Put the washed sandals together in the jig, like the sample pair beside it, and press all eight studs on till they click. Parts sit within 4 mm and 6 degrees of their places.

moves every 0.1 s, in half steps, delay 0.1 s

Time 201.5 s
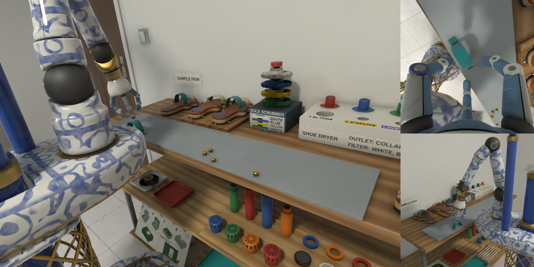C523 R423570476515597518598488486059t500463646i532519646m468518646e411441420

R497516499
R499504498
hold
hold
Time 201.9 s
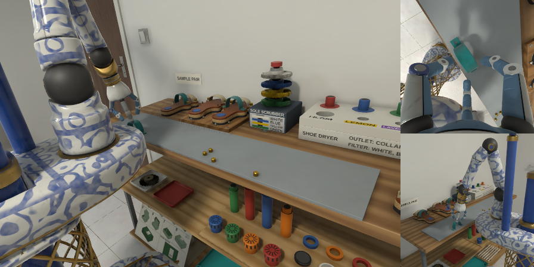C523 R422572476515597518598488486059t500463646i532519646m468518646e410442423

R502512499
R502524499
R502526499
R500522500
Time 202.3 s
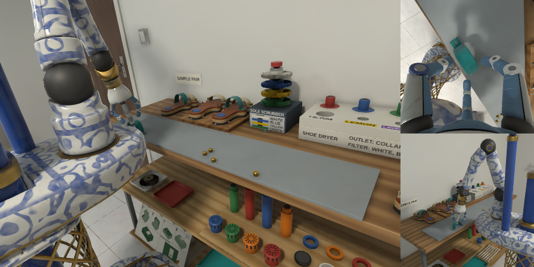C523 R423576476515597518598488486059t500463646i532519646m468518646e408444427

R500512500
R500504500
hold
hold
Rt500502500i498499500m502499500
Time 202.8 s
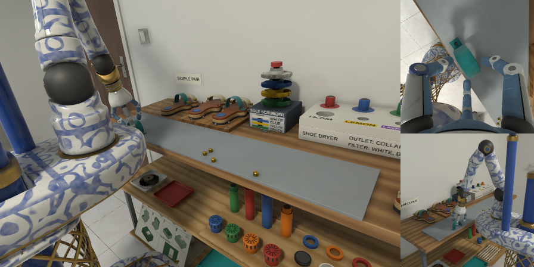C523 R423578476515597518598488486059t500463646i532519646m468518646e408444429

Rt500508500i493496500m507497500
Rt500511500i490494500m510495500
Rt500508500i493496500m507496500
Rt500503499i495497499m504497499
Rt500504499i494496498m506496498
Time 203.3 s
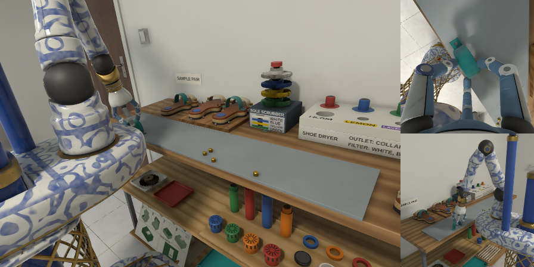C523 R423578476515597518598488486041t500472647i525515647m475514646e408444429

Rm506497498
Rt500505499i493496498m507497498
Rt500505499
Ri493496498
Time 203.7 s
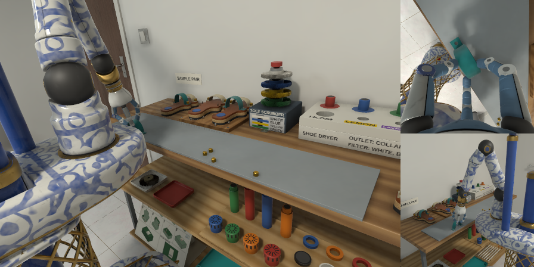C523 R423578476515597518598488486036t500474646i524514646m478512646e408444429

hold
R502498499
R504486501
R511476501
R533470504
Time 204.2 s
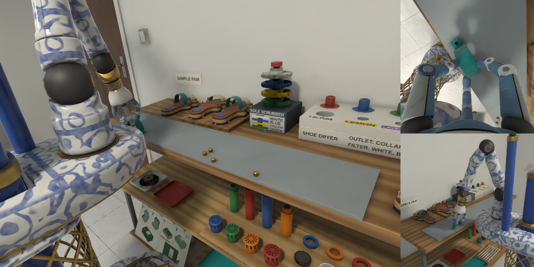C523 R424575476515597518598488486036t500474646i524514646m478511646e409443426

R557470506500502500500
R577474509498502501500
R591478511498502501500
R595480518498504501500
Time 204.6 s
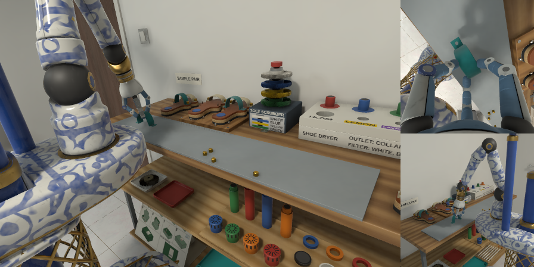C523 R439570478514598517598489485036t500475646i524514646m478511646e418442423

R595482524
R591484532498502501500
R590484539
R587486544500502500500
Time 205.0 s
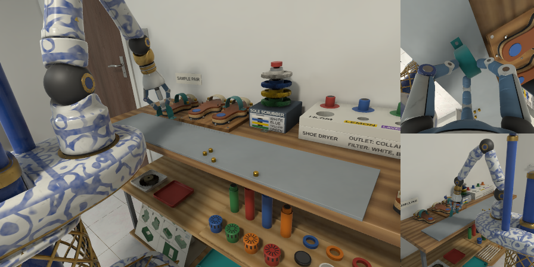C523 R460566485513598516598490483036t500475646i524514646m478511646e427444427

R583488550500502500500
R580488555500502500500
R579488557
R577488558500502500500
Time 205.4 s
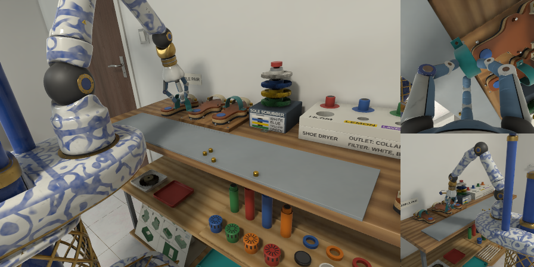C523 R478563497512598515598491482036t500475646i524514646m478511646e435449436

R576490561
R573492559
R570494556
R564498552500502500500
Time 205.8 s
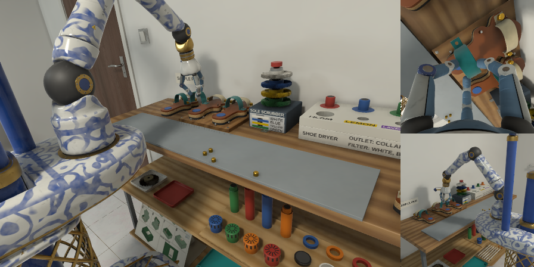C523 R494561510511598514598492481036t500475646i524514646m478511646e445458446

R554502545m505499498
R538508529
R520512516
R509508508m505500499
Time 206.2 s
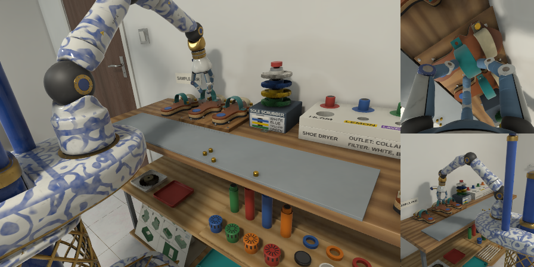C523 R502563517511598514598492480036t500475646i524514646m478511645e450466451

R503502503
R500500500502500499500
Rm505498498
hold
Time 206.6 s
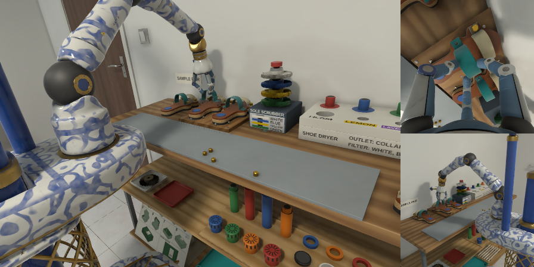C523 R503564518511598514598492480036t500475646i524514646m478512646e450466452

hold
R501502497501500502500m505499499
R501506497
R501510497503500501500
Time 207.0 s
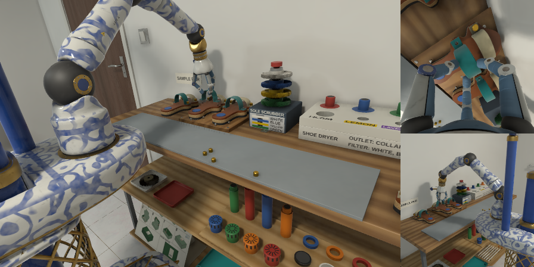C523 R503564518510598515598493480036t500475646i524514646m478511646e451467451

R499510498503500501500
R499510498
R500512500
R500514500
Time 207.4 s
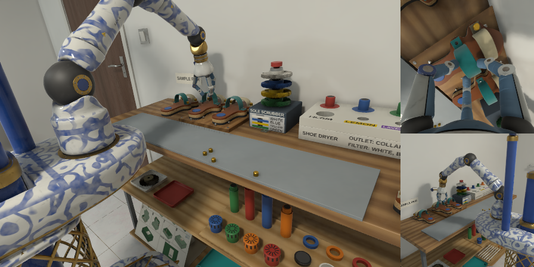C523 R503567517510598516598493480036t500475646i524514646m478511646e452467451

R500512500
hold
hold
hold
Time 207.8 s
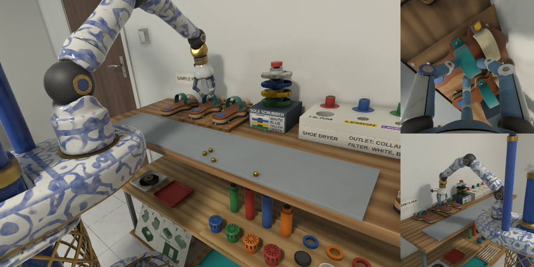C523 R503569517510598516598493480036t500475646i524514646m478511646e452468452

Rt500502499i496498499m503500499
Rt500499500i499500500m501500500
Ri501500500m499501500
Rt500498500i501501500m498501500
Rt500498500i502501500m498501500
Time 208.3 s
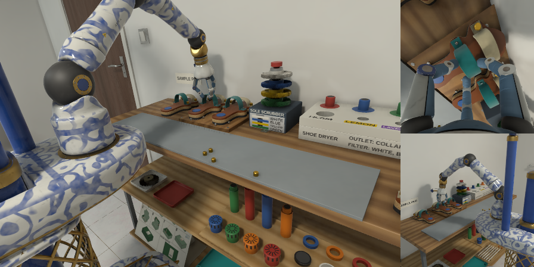C523 R503569517510598516598493480039t500473646i526515647m477512646e452468452

Rt500497500i502501500m497502500
Rt500491500i507504499m492505500
Ri505503499m492505500
Rt500494500i504502500m494504501
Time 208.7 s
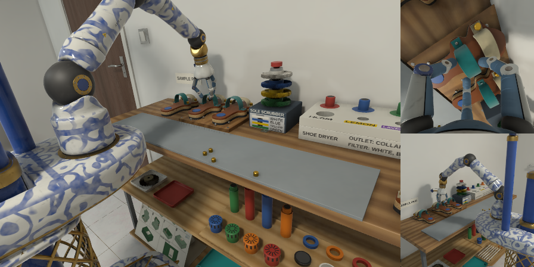C523 R503569517510598516598493480053t500465646i531518646m471516646e452468452

hold
Rm499502500
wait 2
R501488496t500505500i495497500m505497500
R504478486t500511500i490495500m510494500
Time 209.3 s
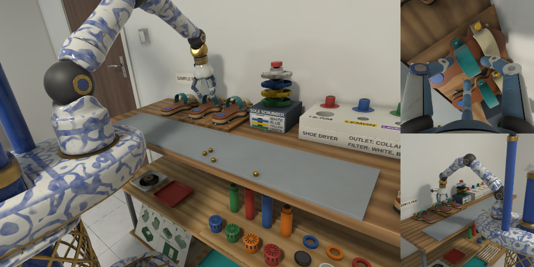C523 R503568517510598516598493480058t500463646i532518647m468519646e452467451

R508478461498498501500t500512500i489494500m510494500
R511484435498496501500i493496500
R515492414497496503500t500503499i496497498m504498499
R519498402497496503500t500501500i498499500m501499500
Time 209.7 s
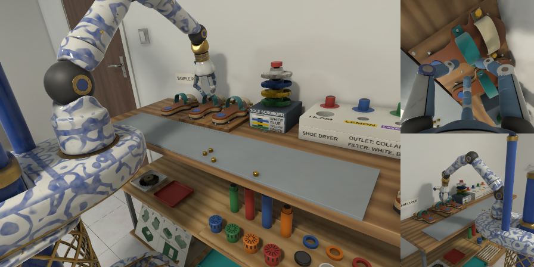C523 R505564507509598515598494482034t500476646i522513647m478513646e452461444

R520502398496494501500i498499500
R520504398494494502500t500502500i497499500m502499500
R518504399494494502500t500501500i499499500m501500500
R520506398494494502500t500501500i498499500m502499500
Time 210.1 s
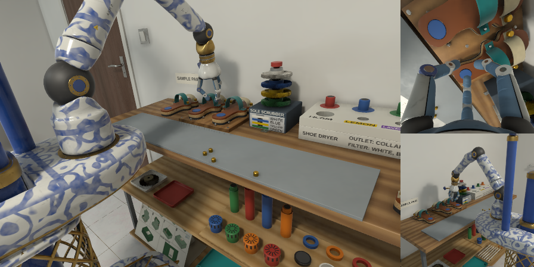C523 R509565484507599513599495486030t500477646i519511646m480512646e454455432

R518506399495496504500t500502499i497498499m503498499
R519506401495496504500t500501500i499500500m500499500
R520504398494494502500t500502499i497499499m502499499
R520504398494494502500t500500501i501501501m500500501
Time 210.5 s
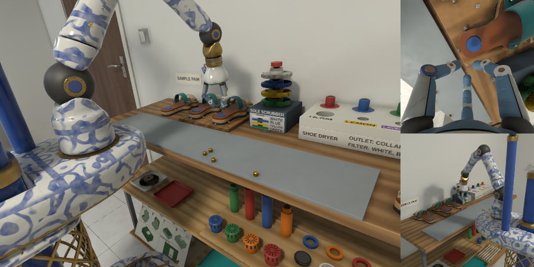C523 R513566462505599511599496490026t500478646i517510646m481510646e456452423

R520504398494496502500t500501500i498499500m502499500
R518506399494496502500
R518506399496496501500t500500501i502501500m499501500
R518506399496494501500t500499501
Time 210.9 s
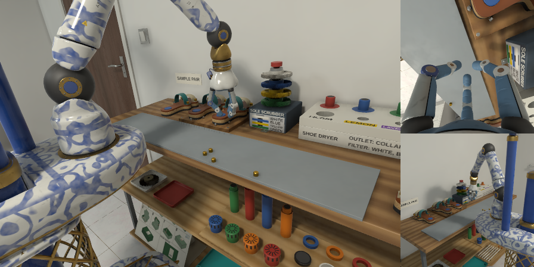C523 R517567439503600508600497494024t500479646i516510646m483510646e458450414

R520504398494494502500m499501501
R521504400494496502500
R519506401494496502500
R518506399494494502500
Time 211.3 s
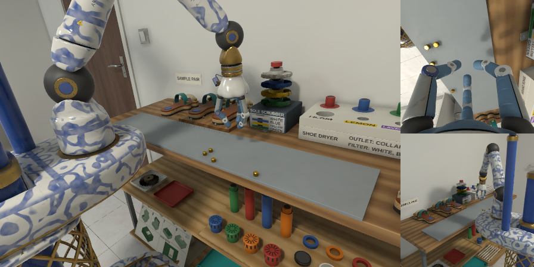C523 R522569417502600505600499498028t500478647i519511646m481511647e462451407

R518506399496494501500
R519508401496496501500
R516516406494496502500
R514524413494496500500
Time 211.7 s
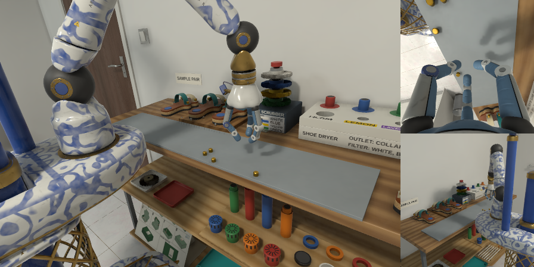C523 R526570394500600503600500502028t500478647i519511646m481511647e467454399

R512538430496496499500
R510546448
R507542470
R502532489
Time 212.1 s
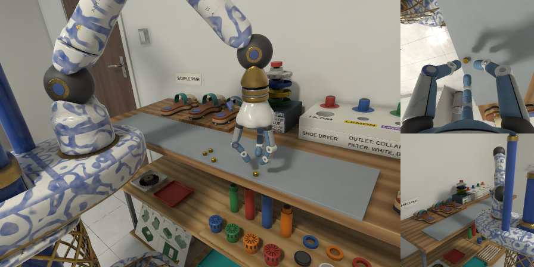C523 R528579380499600501600501505028t500478647i519511646m481511647e473459393

R499518498
R500504500498500501500
R500500500
hold
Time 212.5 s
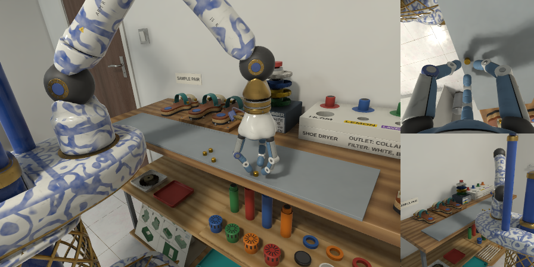C523 R528582379499600500600501505028t500478647i519511646m481511647e475460393

hold
R500510500
R500518500
R500520500
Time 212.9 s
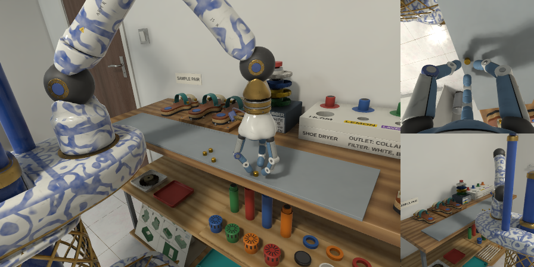C523 R528584379499600500600501505028t500478647i519511646m481511647e476462393

R499516498
R499510498
hold
hold
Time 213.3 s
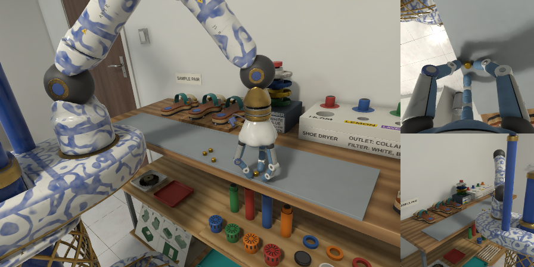C523 R528587379499600500600501505028t500478647i519511646m481511647e477463393

hold
hold
Rt500503500i499499501m502499500
Rt500506500i494496501m505497500
Ri491495500
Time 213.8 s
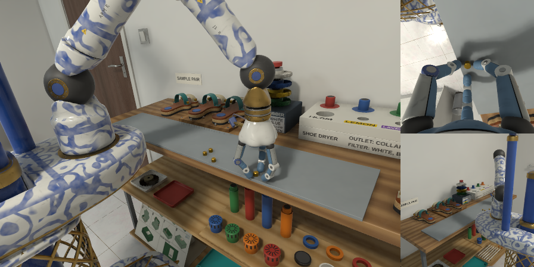C523 R528587379499600500600501505026t500480647i519511647m482510647e477463393

Rt500506500i495497500m505497500
Rt500503499i497498499
Rt500503498i497498498m503498498
hold
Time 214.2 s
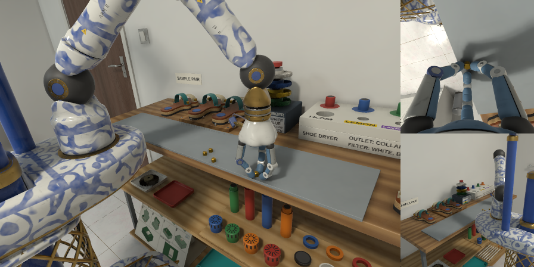C523 R528587379499600500600501505014t500485647i513508647m487507647e477463393

Rt500504499i495496498m503498498
hold
hold
hold
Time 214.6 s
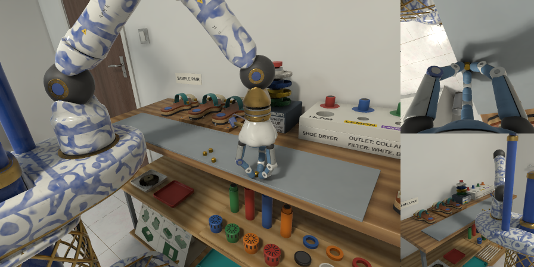C523 R528587379499600500600501505011t500485647i512508647m490506645e477463393

R500486500
R501468502
R498448507
R495432516i498495498
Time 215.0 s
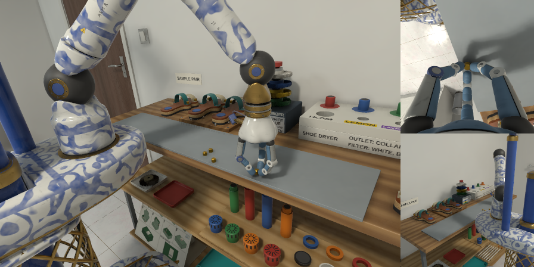C523 R528582379499600500600501505010t500485647i511508647m491505645e474459394

R490424539500498500500
R487426560500496500500
R483446580501496502500
R479470592501496502500
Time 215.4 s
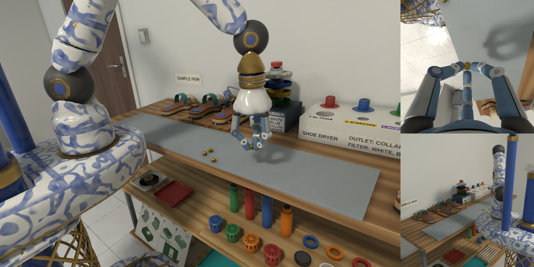C523 R526566390500600500600500507010t500485647i512508647m491505645e463451400

R479486598500496500500
R478496603500496500500
R480500602501496502500
R480500602503494501500e492500526
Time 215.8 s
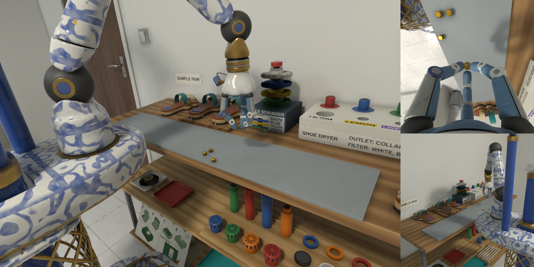C523 R521564412500600499600500510010t500485647i512508647m491505645e459449408

R483500603502494499500e494502525
R484500603502494499500e496504533
R487500604501494502500
R489500603501494502500
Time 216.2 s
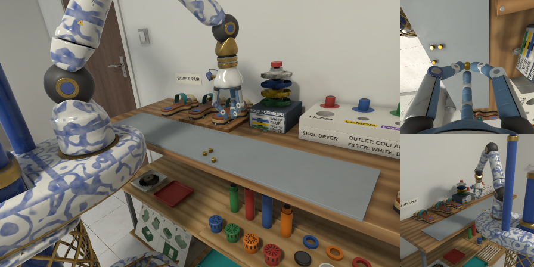C523 R517564434500600499599500514010t500485647i512508647m491505645e458450415

R493500604502494499500
R500500604502494499500
R509500600502494499500
R519500599502492499500
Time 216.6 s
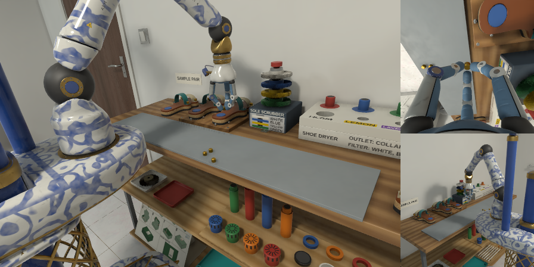C523 R517564457499600499598501519010t500485647i512508647m491505645e460455425

R534498594500490500500
R553500586500490500500
R567506572502490499500
R573512558502492499500
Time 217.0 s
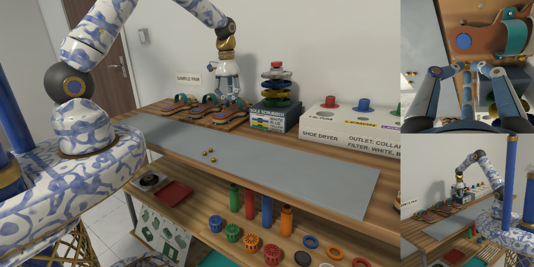C523 R526564477499600498597502526010t500485647i512508647m491505645e469468436

R566524545502492499500
R553536537501494497500
R533536522501496497500
R515530507
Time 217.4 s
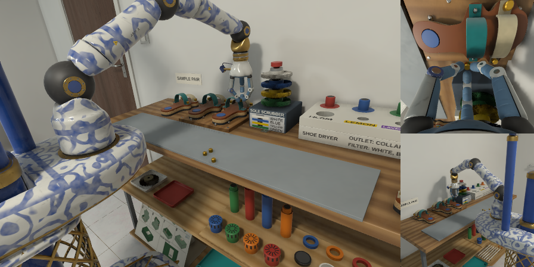C523 R537569487499600499595502530010t500485647i512508647m491505645e476481441

R504516501
hold
hold
hold
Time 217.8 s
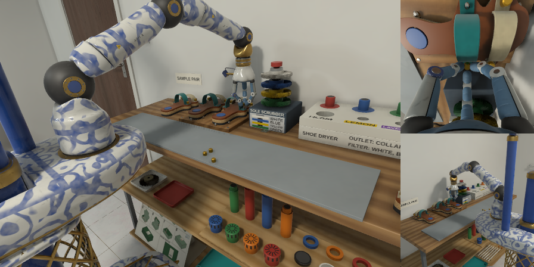C523 R539573488499600499595501531010t500485647i512508647m491505645e478484442

R501506497
R501512497
R500516500
R500514500
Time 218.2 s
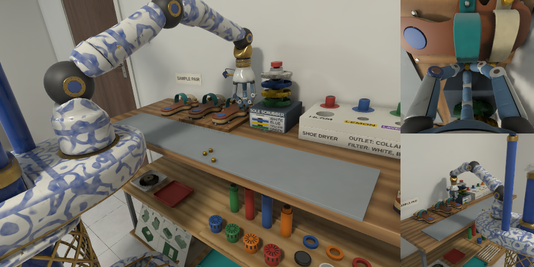C523 R540575488499600499595501531010t500485647i512508647m491505645e478485443

R500508500
hold
hold
Ri499497499
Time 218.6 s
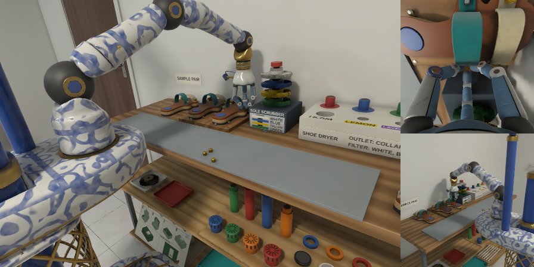C523 R539576488499600499595501531010t500485647i512508647m491505645e478486443

Rt500501500i499499500
Rt500499500i501500500
Rt500498500i501500500m499501500
Rt500498500i502501500m498501500
Rt500497500i502501500m497502500
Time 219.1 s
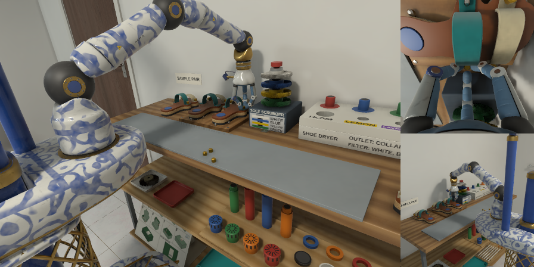C523 R540576488500600499595501531013t500483647i513509647m490506645e478486443

Rt500497500i503502500m497502501
Rm496502501
Ri502500499m496502501
Rt500500499m496502501
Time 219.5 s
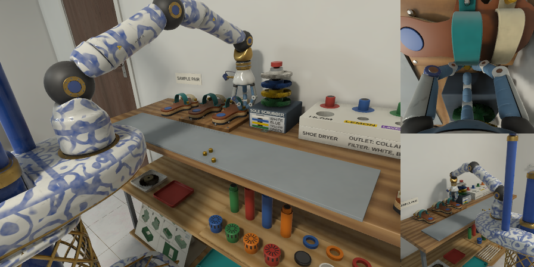C523 R540576488500600499595501531020t500480647i516510647m486508645e478486443

hold
hold
hold
R500488500t500502500i499499500m501499500
R500478500t500504500i497498500m503498500
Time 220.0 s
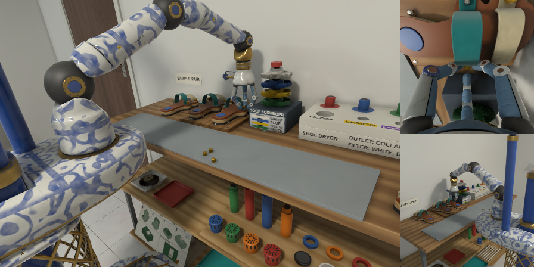C523 R539576488499600499595501531022t500481646i516510646m484509646e478485443

R501480502t500504500
R503490503t500504500i496498500m503498500
R503496503t500504500i496498500m503498500
R501498504t500504500i496498500m503498500
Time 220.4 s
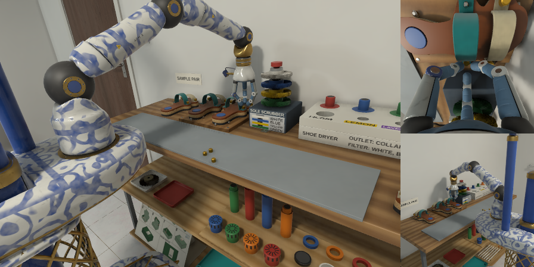C523 R540573488499600499595501531013t500486646i513508646m487507646e478485443

R501504504t500504500i496498500m504498500
R501510502t500504500i496498500
R498520501t500504500i496497500m504498500
R496528499t500504500i496497500m504498500
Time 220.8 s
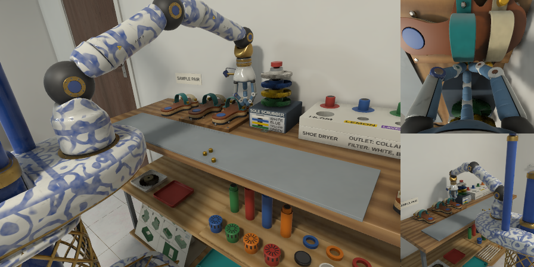C523 R540574489500600499595501531004t500491646i509505646m491505646e478486443

R497536499t500503501i496497500m504498500
R500544500t500502502m504497500
R503544501t500504498i489492493m510493494
R505544502t500518488i470481474m529482475
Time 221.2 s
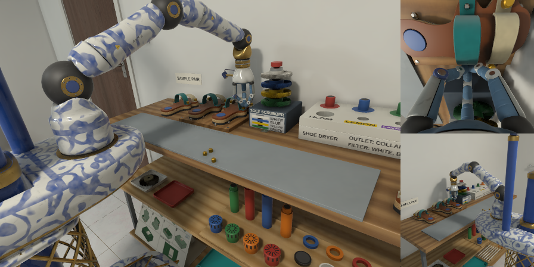C523 R539574488500600500595500531000t500496645i507506648m492506648e478485443

Rt500530475i459474451m540475452
R504540501t500533471i457473444m541475446
R506526500
R506510500t500530474i458474446m541475448
